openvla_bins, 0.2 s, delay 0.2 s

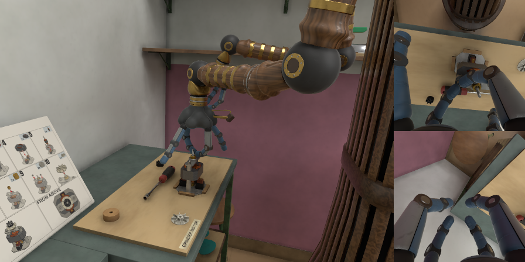R 34 -132 1296, -36 79 50, -50 28 -82, 44, tips 0 -32 179, 32 0 179, 0 31 179, -31 0 179. L -3 85 986, -5 96 27, 59 24 -77, 5, tips 0 12 162, 130 0 169, 0 -12 162, -130 0 170. Base. Camera 471, 4 -96 -27

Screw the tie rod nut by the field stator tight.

128 128 128 128 128 128 57 128 128 128 128 128 128 128 128 128 128 128 128 128 128 128 128 138 131 0 128 128 128 128 128 128 128 128 128 128 128 128 128 128 128
